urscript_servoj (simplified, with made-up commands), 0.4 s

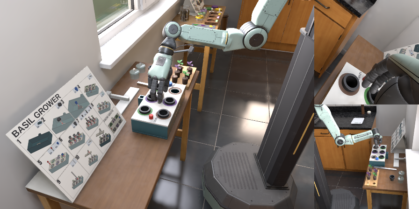R joints -4 11 90 34 -82 -64, 568 158 142, 3 2 -100, 36 93 3, 62, tips 19 16 149, 31 96 150, 8 96 150, -13 49 80. Torso joints 822. Base. Camera 539 1018 730, 5 -80 -60, -100 -5 -1
servoj([-0.0697, 0.1869, 1.5621, 0.5976, -1.4266, -1.1247])
rq_move(119)
set_thumb([0.019, 0.016, 0.149])
set_index([0.031, 0.096, 0.150])
set_middle([0.008, 0.096, 0.150])
set_ring([-0.013, 0.049, 0.080])
set_torso([0.822])
set_base([0.000, 0.000, 0.0000])

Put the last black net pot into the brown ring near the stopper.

servoj([0.1262, 0.1975, 1.5475, 0.6040, -1.4655, -1.1658])
set_index([0.031, 0.097, 0.150])
set_ring([-0.013, 0.049, 0.079])
set_base([0.000, 0.000, 0.0001])
